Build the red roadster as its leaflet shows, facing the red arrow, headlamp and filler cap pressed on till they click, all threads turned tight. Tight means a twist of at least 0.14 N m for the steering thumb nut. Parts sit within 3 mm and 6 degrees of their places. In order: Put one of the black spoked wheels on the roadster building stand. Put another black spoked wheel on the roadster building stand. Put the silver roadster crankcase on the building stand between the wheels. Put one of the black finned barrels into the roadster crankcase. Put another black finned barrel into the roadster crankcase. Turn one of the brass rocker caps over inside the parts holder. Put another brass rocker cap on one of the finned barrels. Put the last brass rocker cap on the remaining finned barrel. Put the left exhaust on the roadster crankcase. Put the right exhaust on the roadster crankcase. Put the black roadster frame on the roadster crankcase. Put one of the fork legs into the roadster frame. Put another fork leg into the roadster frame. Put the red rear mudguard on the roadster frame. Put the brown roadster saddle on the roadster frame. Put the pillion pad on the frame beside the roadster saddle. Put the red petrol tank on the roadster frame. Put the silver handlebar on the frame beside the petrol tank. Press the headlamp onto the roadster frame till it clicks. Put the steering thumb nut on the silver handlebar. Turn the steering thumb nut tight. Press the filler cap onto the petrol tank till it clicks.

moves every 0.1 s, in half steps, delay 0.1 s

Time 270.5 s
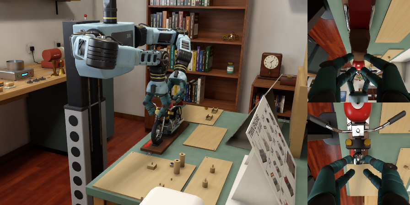C517 R508601550500600500591500459026t518478631i519520631m481518631r481483631e466533492 L527598592475579443591500459021t518519630i519481630m481487629r481513629e543539700

R503500501t500511497i500489496m500491496r500510496
R506498501t500510497i500486495m500490496r500511496
R506496501m500492497
Rm500496499
hold
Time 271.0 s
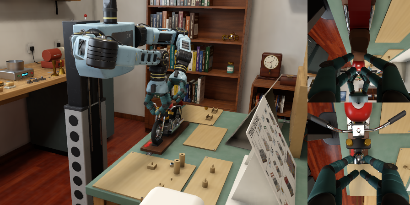C517 R508600550500600500591500459023t518481631i519520631m481508627r481493627e465533492 L527598592475579443591500459021t518519630i519481630m481487629r481513629e543539700

Rr500501500
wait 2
Rt500505499i500493498m500499500 L503514501t500498500i500503500
Rt500499500i500501500m500501500r500500499 L503512501t500501500i500501500
Rt500498500i500502500m500502500r500498500 Lt500502500i500498500m500498500r500502500
R503498501t500496500i500504500m500504500r500496500 Lt500504500i500496500m500495500r500505500
R504484502t500494500i500506500m500510502r500488502 Lt500510501i500490501m500487501r500513501
R503468501500498500500i500504500m500512503r500487503 L504504502t501511501i500489501m500486502r500514502
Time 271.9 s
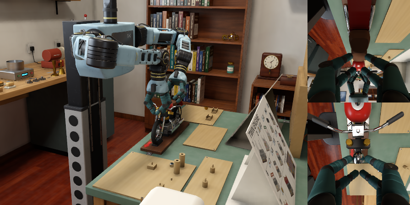C517 R508600550500600500591500459027t518478631i519521631m481510627r481492627e465532492 L527599592475579444591500459027t518522630i519479630m481486629r481514629e543539700

R502462496500490500500t500499500i500502500m500511503r500487503 L504486502t501511501i500489501m500488502
R500466486500480500500m500508502 L504468502t501503500i500496500r500507501
R496482469498458501500m500505501r500494501 L506454508t500499500i500500501
R492496450498438501500r500497501 L512450514500502500500t500497500i500502500m500498500
R489508437498422501500m500502500 L524466535503508498500
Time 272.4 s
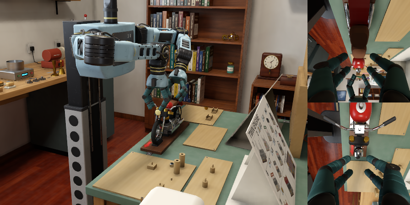C517 R508593548500600500595500468034t518475631i519525631m481523631r481477630e462530491 L527595592475579443591500459048t519532631i519468631m481472631r481528631e543538701

R487514431499416503500 L539488556508516494500r500501500
R488516430498412501500r500499500e412508481 L554516582513522491500m500499500
R488516430498412501500m500501500e411506484 L566534600515528490500
R490516436500416500500 L574544611518530490500
R490516444500424500500 L575548616518532490500
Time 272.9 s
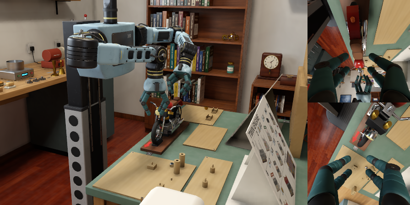C517 R505595534500600499597500523034t518475631i519525631m481525631r481475631e450531488 L534592603473582450587498451044t518530631i519470631m481470631r481529631e538537708

R493524458498444501500 L575550616519532489500
R496532473 L575550616518532488500
R501528487498486501500 L575552616518530488500
L576552618518530488500
L574552619517532486500
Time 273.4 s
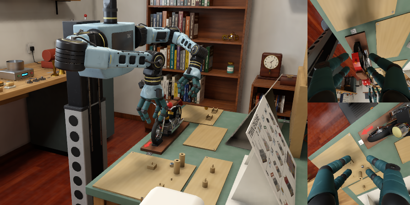C517 R503599526500600500583500555034t518475631i519525631m481525631r481475631e443533487 L548601626471589465575498434044t518530631i519470631m481470631r481530631e532537714

L574550619516532484500
L573552617515532483500
L573552617515530483500
L575552616514530481500
L574552619514530481500
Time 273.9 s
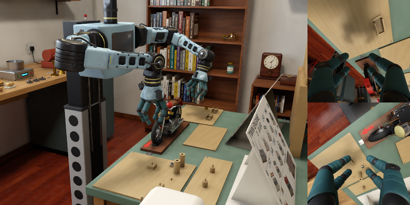C517 R503600526500600499583500556034t518475631i519525631m481525631r481475631e442533487 L561609646474594478561498421044t518530631i519470631m481470631r481530631e528538716

L573550617514532481500
L571550614512530482500
L564546599511526485500e503498501
L551542581511522488500e503496498
L536542555508516490500
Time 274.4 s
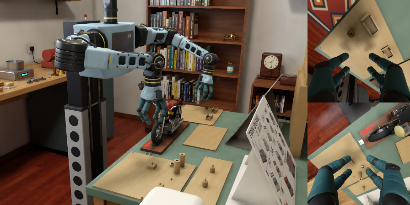C517 R503600526500600499583500556034t518475631i519525631m481525631r481475631e442533487 L574618668482598489544498410044t518530631i519470631m481470631r481530631e527539717

L523542533
L511534516
hold
hold
L504506502
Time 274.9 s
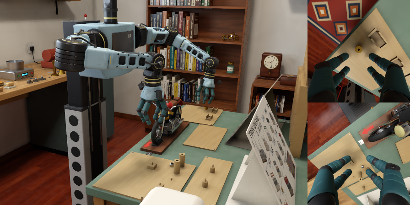C517 R503600526500600499583500556034t518475631i519525631m481525631r481475631e442533487 L580625677486599495536500407044t518530631i519470631m481470631r481530631e529539716

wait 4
R502502503 L503506501
hold
hold
hold
L503512501t500495500i500505500m500505500r500495500
L503520501
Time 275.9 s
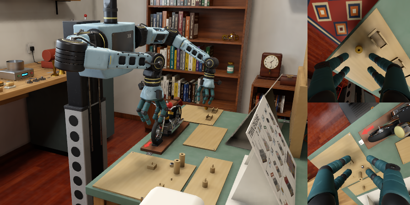C517 R503600526500600499583500556034t518475631i519525631m481525631r481475631e442533487 L580626678487599495536500407044t518530631i519470631m481470631r481530631e529539716

L502526499i500505500r500495500
L502528499t500495500i500505500m500505500r500495500
L504534499t500499500i500503500m500502500r500497500
L503538501t500499500m500502500
L503538501t500499500i500502500m500502500r500498500
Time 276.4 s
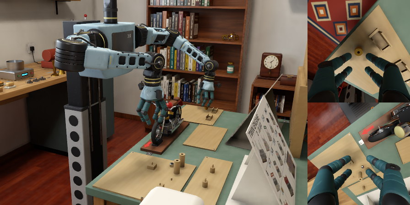C517 R503600526500600499583500556034t518475631i519525631m481525631r481475631e442533487 L580630677487599495536500407031t518524631i519476631m481476631r481523631e530540715

L503534501
Li500503500m500502500r500498500
Lt500499500m500502500r500498500
L504508502i500500501m500500501r500501500
Li500499500m500499500
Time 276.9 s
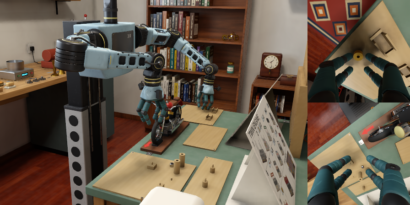C517 R503600526500600499583500556034t518475631i519525631m481525631r481475631e442533487 L579634677487599495536500407027t518522631i519479631m481479631r481521631e531542714

Lm500499500
hold
Lt500495500i500505500m500506500r500494500
L503504501501498502500t500490500m500510500r500490500
Lt500495500i500505500m500505500r500495500
Lt500495500i500505500m500505500r500495500
L504506502500502500500t500499499i500504498m500502499r500498499
Lt500495498i500509497m500507497r500493497
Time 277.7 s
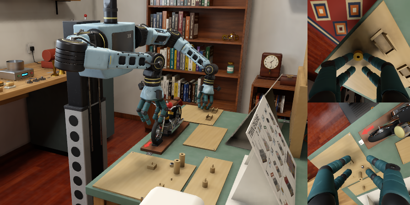C517 R503600526500600499583500556034t518475631i519525631m481525631r481475631e442533487 L579634677487599495536500407019t518516631i519481632m481485631r481515631e532542713

L504502502t500492497i500514495m500511496r500489496
L502486499t500491497i500514495m500510496r500490496
L501466494500498500500i500514495m500508497r500492497
L492448481498496501500t500491497
L481440462498494501500m500504498
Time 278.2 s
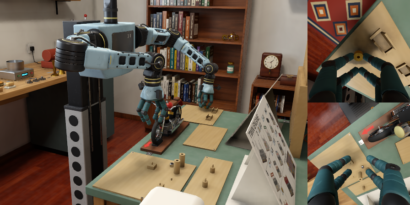C517 R503600526500600499583500556034t518475631i519525631m481525631r481475631e442533487 L579632677487599495536500407016t518515631i519483631m481493628r481507628e531541714

L466436436498490501500
L452434412501488502500
L443434396501484502500
L437434388499484503500
L436432386499484503500
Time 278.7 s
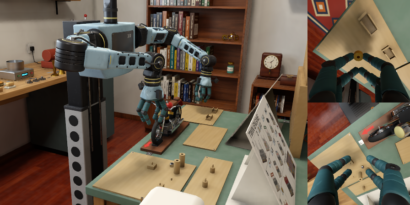C517 R503600526500600499583500556034t518475631i519525631m481525631r481475631e442533487 L573621667487599494541500409016t518515631i519483631m481494628r481506628e528539717

L435432384499484503500e530488477
L435432384499484503500e541484467
L435434384499484503500e550482456
L435436384498484501500e556482444
L432438384499484503500e561480434
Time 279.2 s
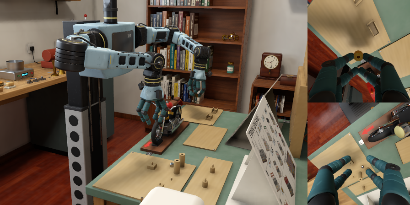C517 R503600526500600499583500556034t518475631i519525631m481525631r481475631e443533487 L559605642488599493551500414016t518515631i519483631m481494628r481506628e532536713

L430444381498484504500e568482419
L430450378498482504500e571476405
L429458376497482502500
L428464375498482501500
L425472374498484501500
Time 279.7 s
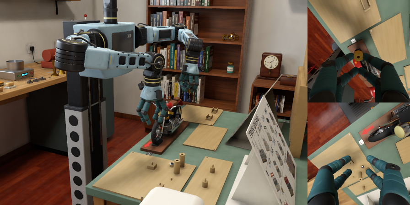C517 R503600526500600499583500556034t518475631i519525631m481525631r481475631e443533487 L546594618488599492561500421016t518515631i519483631m481494628r481506628e543533700

L424478372499484503500
L425482370497484502500
L425484370497484502500
L425486370497484502500
L423486371497484502500e504480330
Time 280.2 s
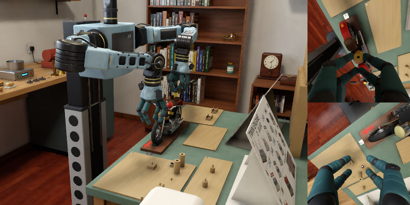C517 R503600526500600499583500556034t518475631i519525631m481525631r481475631e443533487 L532589595489599491569501427016t518515631i519483631m481494628r481506628e553530676

L427488376498484501500
L432490384498486501500
L445504407498488501500
L461518432497490502500
L477536460
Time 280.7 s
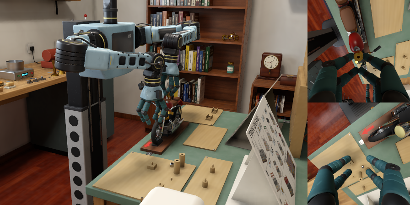C517 R503600526500600499583500556034t518475631i519525631m481525631r481475631e443533487 L517586569490599490576501435016t518515631i519483631m481494628r481506628e552527649

L488546479
L496538491
hold
hold
hold
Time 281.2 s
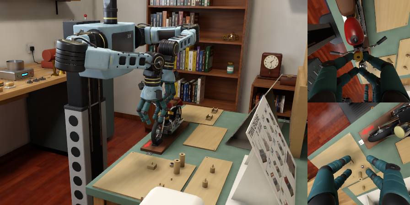C517 R503600526500600499583500556034t518475631i519525631m481525631r481475631e443533487 L514592564490599489578501437016t518515631i519483631m481494628r481506628e551530643

L504504502
hold
hold
hold
L502502503
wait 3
L504502502503500501500
L504502502504502502500
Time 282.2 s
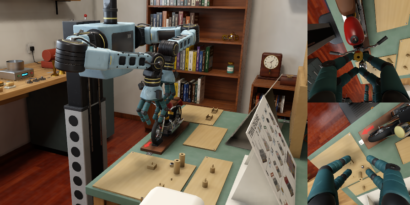C517 R503600526500600499583500556034t518475631i519525631m481525631r481475631e443533487 L513593564490599488578501437016t518515631i519483631m481494628r481506628e551530643

L504504502505502504500
L504506502
L504508502
L504510502
L504512502
